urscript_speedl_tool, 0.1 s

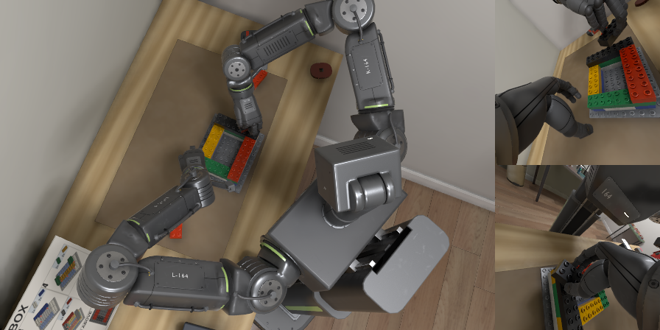R 128 1227 473, 1 100 0, 40 0 -91, 27, tips 13 18 104, 20 57 105, 5 57 105, -9 35 47, -18 35 42. L -9 1239 343, 0 100 0, 16 0 -99, 51, tips 12 -7 104, 20 -71 105, 5 -71 105, -9 -34 55, -18 -33 50. Base. Camera 1346, 9 96 27, 100 -10 0

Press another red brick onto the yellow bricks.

speedl(in_tool([-0.094, 0.067, -0.002, -0.01, 0.02, 0.69]), a=5) # right
rq_move(218) # right
set_thumb([0.000, 0.000, 0.000]) # right
set_index([0.000, 0.000, 0.000]) # right
set_middle([0.000, 0.000, 0.000]) # right
set_ring([0.000, 0.000, 0.000]) # right
set_little([0.000, 0.000, 0.000]) # right
speedl(in_tool([-0.049, 0.068, -0.004, -0.03, 0.00, 0.72]), a=5) # left
rq_move(92) # left
set_thumb([0.000, 0.000, 0.000]) # left
set_index([0.000, 0.000, 0.000]) # left
set_middle([0.000, 0.000, 0.000]) # left
set_ring([0.000, 0.000, 0.000]) # left
set_little([0.000, 0.000, 0.000]) # left
set_base([0.000, 0.000, 0.00])
